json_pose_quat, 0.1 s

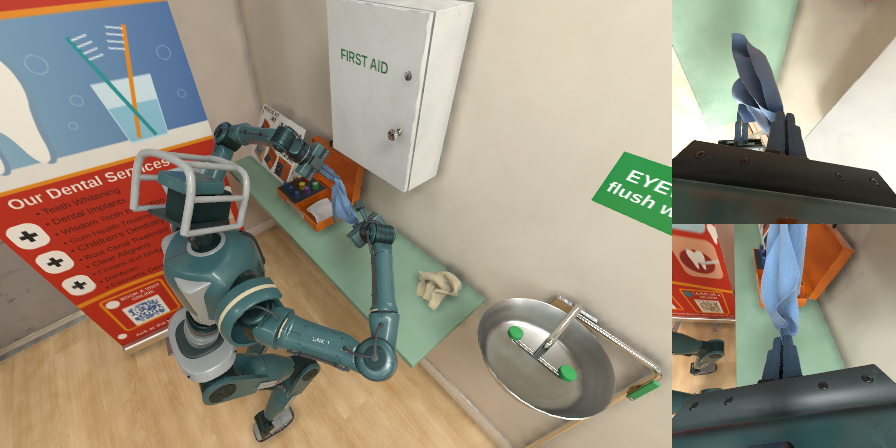R 458 -122 231, 25 77 -58, 93 -3 36, 2. L 466 7 351, 59 -38 -71, 79 7 61, 2. Base. Camera -4 -684 935, 41 60 -69, 81 -59 -4
{"right": {"position": [0.458, -0.122, 0.231], "rotation": [0.178, -0.583, -0.673, -0.420], "gripper": 0.002}, "left": {"position": [0.466, 0.007, 0.351], "rotation": [0.367, 0.674, 0.635, 0.094], "gripper": 0.002}, "base": [0.000, 0.000, 0.000]}

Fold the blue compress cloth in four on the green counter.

{"right": {"position": [0.457, -0.118, 0.240], "rotation": [0.128, -0.593, -0.675, -0.419], "gripper": 0.000}, "left": {"position": [0.464, 0.014, 0.347], "rotation": [0.361, 0.673, 0.635, 0.114], "gripper": 0.001}}
